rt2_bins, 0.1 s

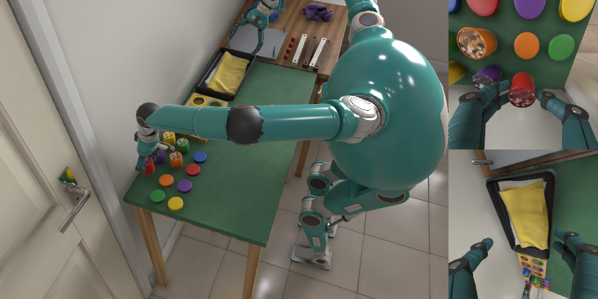R 533 -271 137, 40 32 -86, -92 14 -38, 100, tips 0 -59 146, 12 58 147, -12 57 147. L 652 388 72, 20 0 -98, 0 100 0, 34, tips 0 25 145, 12 -26 146, -12 -25 146. Base. Camera 181 1010 1009, 21 -62 -76, -94 -33 1

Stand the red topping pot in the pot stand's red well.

0 128 128 128 128 128 128 53 128 128 128 128 128 128 128 128 128 127 125 136 128 128 126 216 128 128 128 128 128 128 128 128 128 128 128 128
